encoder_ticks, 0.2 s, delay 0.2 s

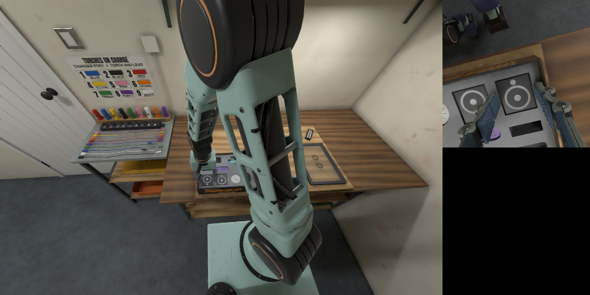R joints -36 24 -6 134 5 23 27, 322 174 93, 0 -1 -100, 0 100 -1, 58. Torso joints 393. Base. Camera -4 130 724, 62 -4 -78, -7 -100 0
1635,2321,1983,3569,2103,2308,2350,58,393,0,0,2048

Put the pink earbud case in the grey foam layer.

1637,2272,1977,3574,2090,2352,2340,56,393,0,0,2048
